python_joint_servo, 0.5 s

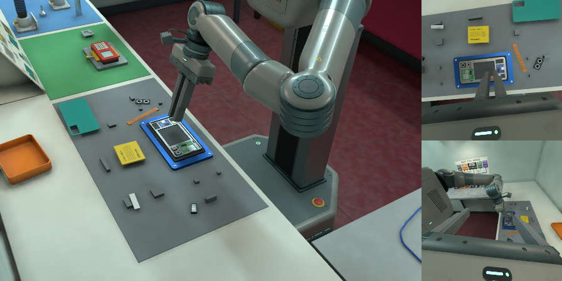R joints 50 34 -15 117 -61 89 -10, 468 -100 341, -21 91 -37, 96 11 -27, 128. L joints 69 42 -79 135 -123 99 90, 506 169 55, 32 1 -95, 4 -100 0, 12. Torso joints 660. Base. Camera 934 1023 754, -41 -66 -63, -86 51 4
right.servo_j([0.881, 0.588, -0.262, 2.041, -1.067, 1.547, -0.172])
right.gripper.move(0.128)
left.servo_j([1.207, 0.728, -1.377, 2.357, -2.139, 1.732, 1.569])
left.gripper.move(0.012)
torso.move(0.660)
base.move(0.000, 0.000, 0.000)

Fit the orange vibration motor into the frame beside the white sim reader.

right.servo_j([0.880, 0.588, -0.261, 2.042, -1.067, 1.546, -0.172])
left.servo_j([1.182, 0.636, -1.405, 2.319, -2.186, 1.741, 1.577])
left.gripper.move(0.010)
